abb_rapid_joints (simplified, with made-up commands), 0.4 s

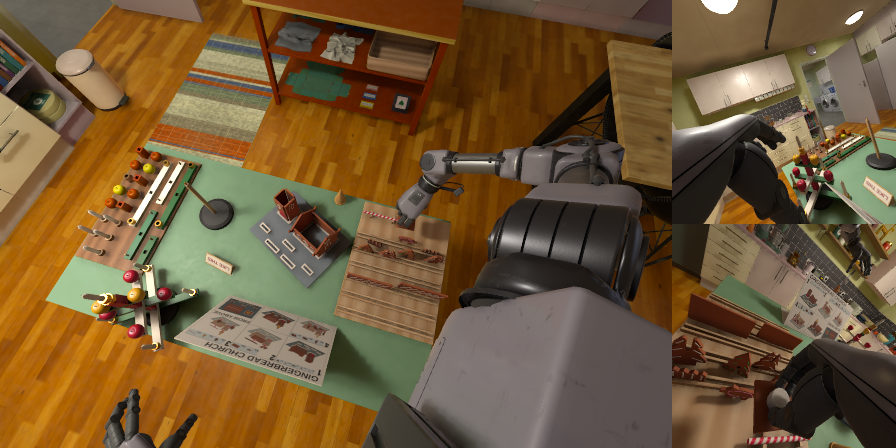R joints -37 57 89 106 -55 -111, 167 -473 139, 3 2 -100, 17 98 3, 22, tips 15 26 124, 22 63 125, 5 62 125, -12 41 58, -27 38 54. L joints -29 5 140 13 -43 10, 394 237 394, 50 -28 -82, -87 -9 -49, 96, tips 15 12 123, 26 -105 124, 5 -106 125, -16 -106 122, -40 -102 103. Torso joints 714. Base. Head -59 69. Camera 189 -48 1001, 19 -31 -93, -85 -52 0
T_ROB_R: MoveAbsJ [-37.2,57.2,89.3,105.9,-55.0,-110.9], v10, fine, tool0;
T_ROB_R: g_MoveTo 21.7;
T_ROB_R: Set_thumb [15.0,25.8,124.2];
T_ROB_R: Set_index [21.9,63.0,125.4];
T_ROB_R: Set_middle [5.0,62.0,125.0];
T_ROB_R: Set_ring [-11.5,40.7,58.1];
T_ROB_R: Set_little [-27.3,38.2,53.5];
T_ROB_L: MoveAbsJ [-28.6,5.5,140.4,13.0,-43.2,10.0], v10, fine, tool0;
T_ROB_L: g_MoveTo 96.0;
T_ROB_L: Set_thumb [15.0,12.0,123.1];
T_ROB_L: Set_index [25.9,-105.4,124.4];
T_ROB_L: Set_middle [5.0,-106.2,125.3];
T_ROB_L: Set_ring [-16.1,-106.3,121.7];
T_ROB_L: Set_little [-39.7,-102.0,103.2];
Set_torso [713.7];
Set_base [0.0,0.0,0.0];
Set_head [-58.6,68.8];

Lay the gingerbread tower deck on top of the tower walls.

T_ROB_R: MoveAbsJ [-26.4,51.8,95.6,91.5,-57.1,-86.5], v300, fine, tool0;
T_ROB_R: g_MoveTo 7.2;
T_ROB_R: Set_thumb [15.9,33.8,122.2];
T_ROB_R: Set_index [21.9,57.5,123.9];
T_ROB_R: Set_middle [5.0,57.8,123.4];
T_ROB_R: Set_ring [-11.6,41.9,55.8];
T_ROB_R: Set_little [-27.3,39.1,51.6];
T_ROB_L: MoveAbsJ [-28.6,5.6,140.4,13.1,-43.2,10.1], v10, fine, tool0;
Set_base [-0.1,0.1,0.0];
Set_head [-58.5,68.8];
